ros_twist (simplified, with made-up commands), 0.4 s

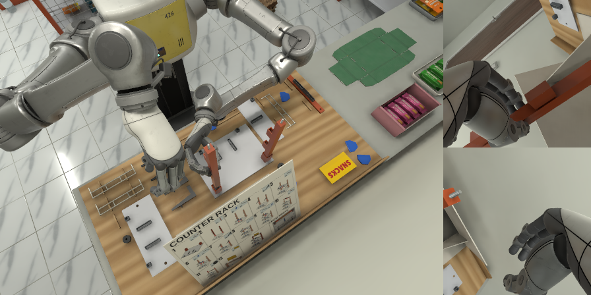R 655 -235 1246, 11 -48 -87, 98 21 1, 30, tips 15 27 134, 25 74 136, 6 74 135, -11 74 131. L 645 -115 1045, 100 -1 2, 1 100 2, 14, tips 16 -35 134, 24 -65 135, 7 -65 135, -11 -65 131. Base. Camera 839 -190 1701, -33 19 -92, 54 84 -2

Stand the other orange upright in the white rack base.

right_twist: {linear: {x: 0.000, y: 0.000, z: 0.000}, angular: {x: 0.00, y: 0.00, z: 0.00}}
right_gripper: {position: 0.030}
right_thumb: {thumb_x: 0.000, thumb_y: 0.000, thumb_z: 0.000}
right_index: {index_x: 0.000, index_y: 0.000, index_z: 0.000}
right_middle: {middle_x: 0.000, middle_y: 0.000, middle_z: 0.000}
right_ring: {ring_x: 0.000, ring_y: 0.000, ring_z: 0.000}
left_twist: {linear: {x: -0.001, y: 0.000, z: -0.041}, angular: {x: -0.04, y: 0.05, z: 0.02}}
left_gripper: {position: 0.001}
left_thumb: {thumb_x: 0.000, thumb_y: 0.000, thumb_z: 0.000}
left_index: {index_x: 0.000, index_y: 0.000, index_z: 0.000}
left_middle: {middle_x: 0.000, middle_y: 0.000, middle_z: 0.000}
left_ring: {ring_x: 0.000, ring_y: 0.000, ring_z: 0.000}
cmd_vel: {linear: {x: 0.000, y: 0.000}, angular: {z: 0.000}}
